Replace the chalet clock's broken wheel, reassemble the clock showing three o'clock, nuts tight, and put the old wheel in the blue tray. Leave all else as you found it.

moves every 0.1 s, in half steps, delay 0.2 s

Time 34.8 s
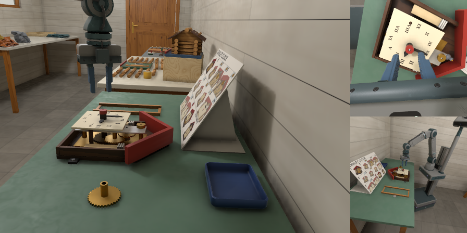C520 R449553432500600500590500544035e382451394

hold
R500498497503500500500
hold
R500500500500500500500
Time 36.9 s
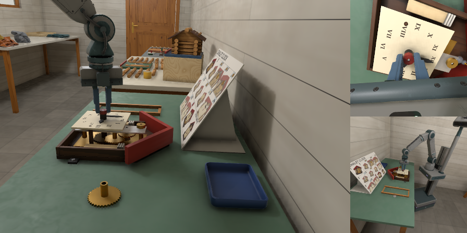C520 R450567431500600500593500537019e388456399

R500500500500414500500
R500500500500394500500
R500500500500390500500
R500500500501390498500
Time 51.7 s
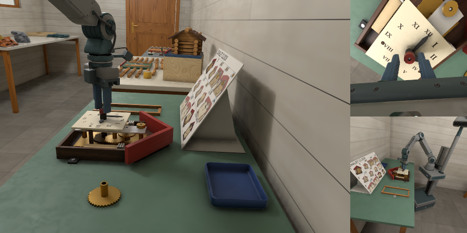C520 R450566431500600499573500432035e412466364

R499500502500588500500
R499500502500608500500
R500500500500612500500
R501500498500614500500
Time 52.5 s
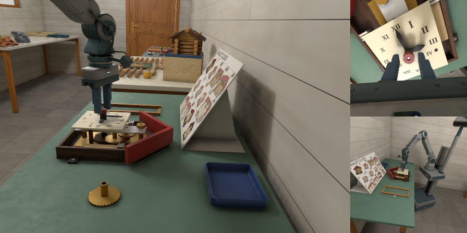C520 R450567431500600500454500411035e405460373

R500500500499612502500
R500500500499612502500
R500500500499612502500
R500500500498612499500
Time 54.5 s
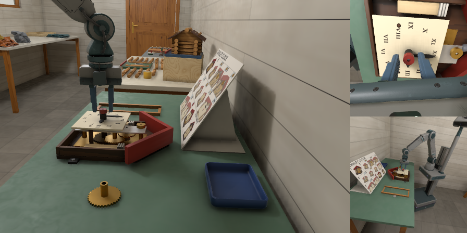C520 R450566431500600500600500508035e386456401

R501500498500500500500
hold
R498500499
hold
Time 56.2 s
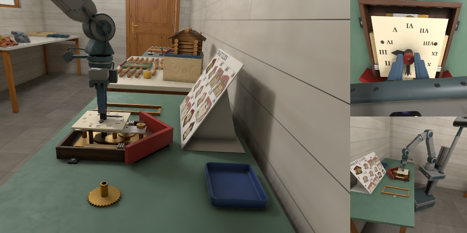C520 R450566430500600499479501598019e392455391

R500500503503392500500
R500498503503392500500
R500498503500392500500
R500498503500392500500
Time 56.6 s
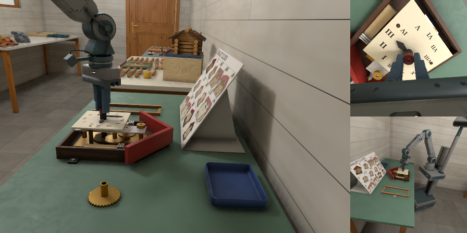C520 R450566430500600499414500551019e396456385

R500498503503392500500
R497498503503392500500
R497498503502392501500
R497498503502392501500
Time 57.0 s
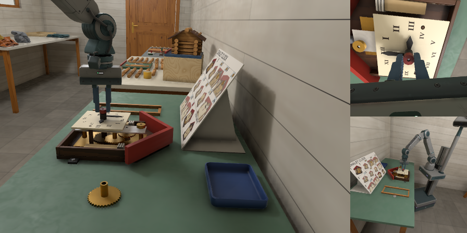C520 R450566430500600499401500483019e400457380

R497496503502390501500
R497494503502390501500
R496494502503392500500
R497494500503400500500
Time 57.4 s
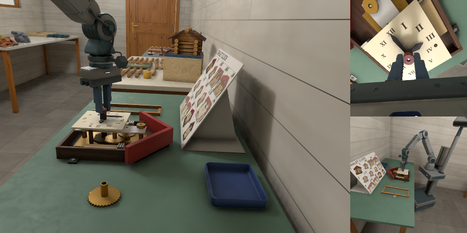C520 R451567430500600499454499411019e404459374

R499498502500438500500
R499500502499478502500
R497500500
R497500500502500501500
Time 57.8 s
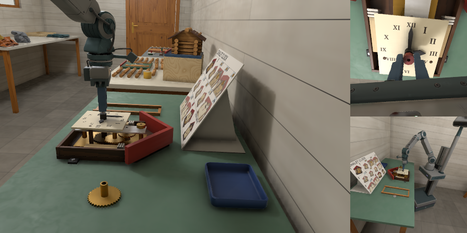C520 R451565430501600500519500402019e407461369

hold
hold
R498484499
R498468493500504500500
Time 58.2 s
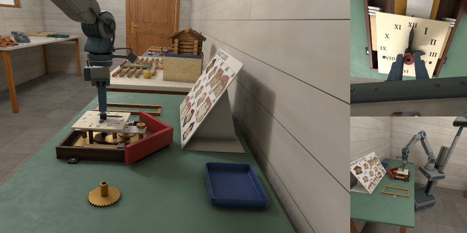C520 R450565430500600500521500402019e407462369

R499470467500512500500
R499484438500522500500
R500506406499536502500
R500524388499546502500
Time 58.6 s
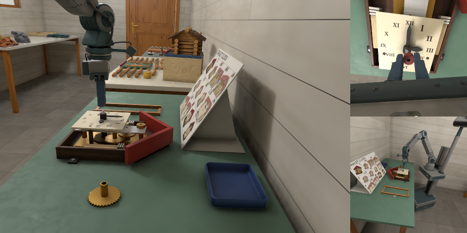C520 R450561428500600500517500401019e404459367

R500546385500550500500
R500562391500550500500
R500580406499550502500
R499590425497546500500
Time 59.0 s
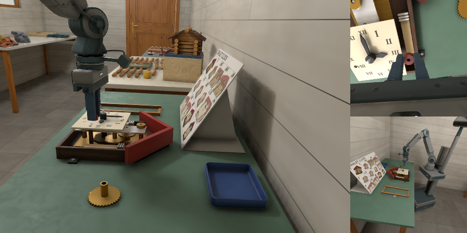C520 R450566405500600500486500401019e397455359

R500588452498530499500
R500574476498514499500
R499554492
R498534499500502500500
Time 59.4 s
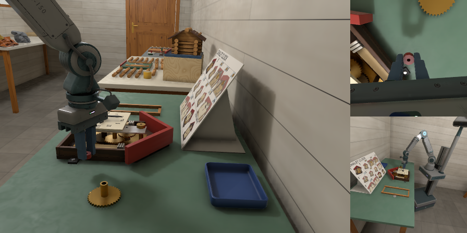C520 R450582390499600500457499410019e403459356

R500516500
hold
hold
R500502500
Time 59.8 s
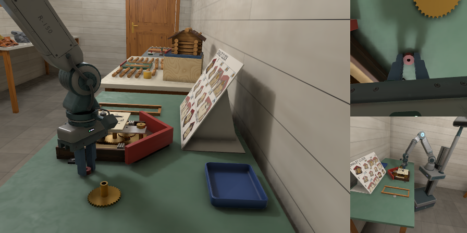C520 R450592388500600500453500412019e408462357

R500500500500498500515
hold
hold
hold
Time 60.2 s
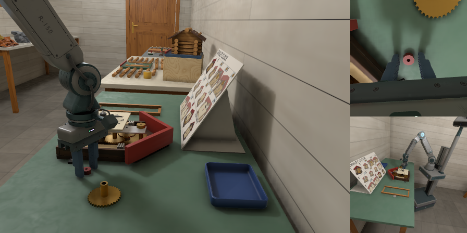C520 R450592388500600500454499411034e408463357

R500496500
R500478500
R499456504500500500497
R500426521501496498500
R501406541500490500500
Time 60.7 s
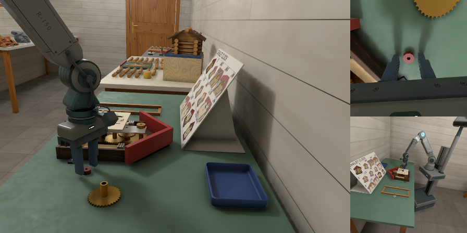C520 R450588388500600500454499411032e407462356

R502404568500486500500
R500414591500486500500
R500430606499486502500
R499446613500484503500
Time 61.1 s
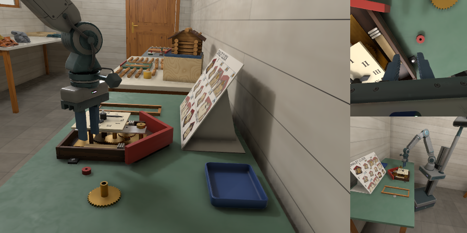C520 R450572397501600500459500409031e397455358

R500468612502486501500
R501486602500488500500
R502506571500492500500
R502520537
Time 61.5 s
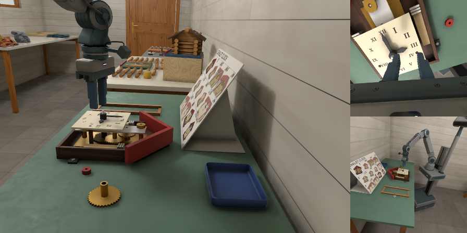C520 R450559423500600500470500404031e398455367

R501516511
R499506504
Re504502493
hold
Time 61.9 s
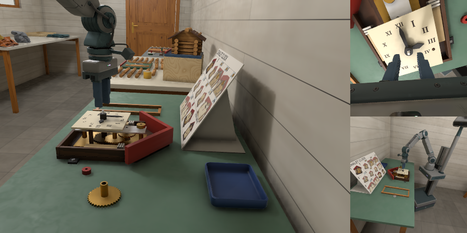C520 R450562431500600499473499404031e403458372

hold
hold
hold
R501514498
R503530497500498500500
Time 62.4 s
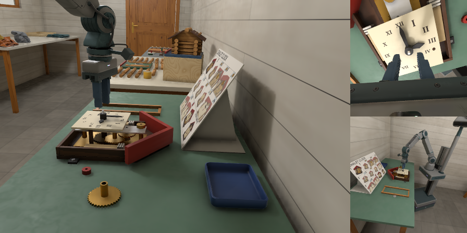C520 R450562431500600500473500404031e404459371

R501536498
R502534501
R499520502
hold
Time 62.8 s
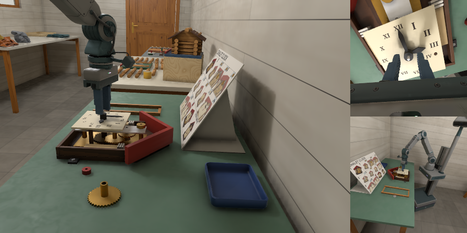C520 R451568430500600500474500404031e406461372

R500500497
R501500498500500500469
hold
hold
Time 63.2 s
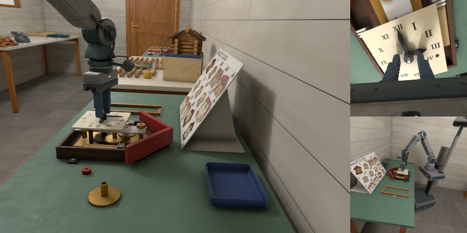C520 R450570430500600500474500403031e407462372

hold
hold
hold
R500482500
R500464500
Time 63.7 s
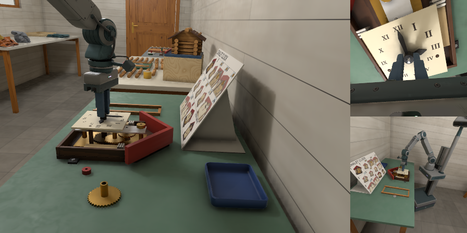C520 R451570430500600500474500403017e407462372

R504454495501502498500
R511454488500506500500
R535466467500518500500
R559482445500530500500
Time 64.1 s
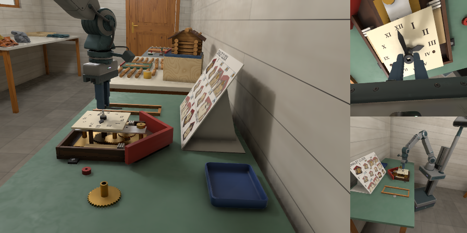C520 R451562430500600500473500404017e404459371

R576500428500542500500
R581512422500548500500
R583526421500550500500
R581538422500552500500
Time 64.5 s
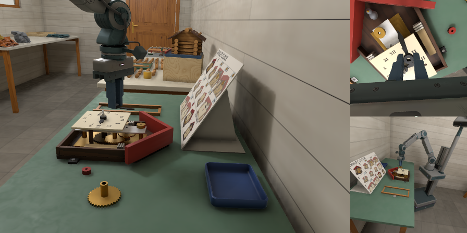C520 R464559417500600500450500414017e405459367

R576552428500552500500
R569566433500550500500
R559580442498546499500
R547588453498542499500
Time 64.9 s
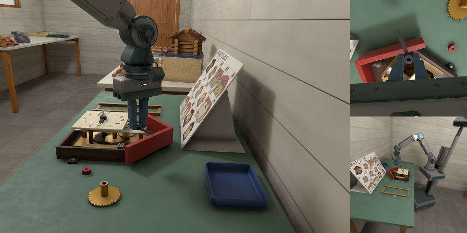C520 R481569401500600500421500439017e413467363

R528582474498526499500
R512568489500510500500
R504546498
R501530498
